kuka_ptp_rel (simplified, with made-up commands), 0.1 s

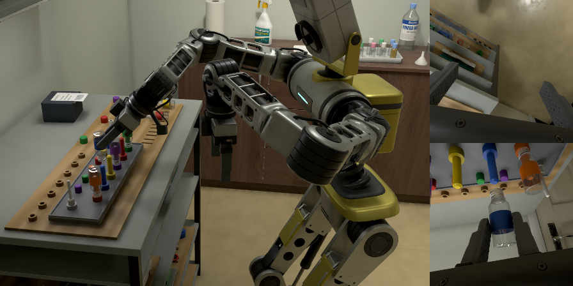R joints 106 10 -103 77 -117 73 -100, 624 -26 1037, 69 -9 -71, 13 99 -1, 30. L joints 110 49 -86 116 110 -101 69, 362 179 1061, 0 0 -100, 0 100 0, 110. Torso joints 380. Base. Camera 556 1155 1607, -16 -88 -45, -98 18 1

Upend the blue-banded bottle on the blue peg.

R: PTP_REL {A1 -0.05, A2 -0.05, A3 -0.10, A4 -0.06, A5 -0.11, A6 -0.05, A7 0.05}
R: GRIP(25.8)
